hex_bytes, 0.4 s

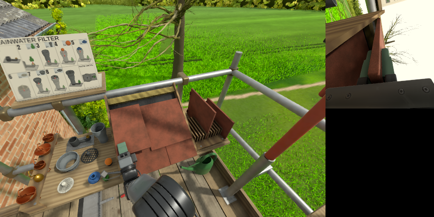R -197 554 346, -39 -31 87, 10 -95 -29, 11. Base. Head 52 42. Camera 736, 0 67 75, 100 0 0

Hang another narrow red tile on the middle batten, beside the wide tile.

81272B811800800800FFF800800800800800
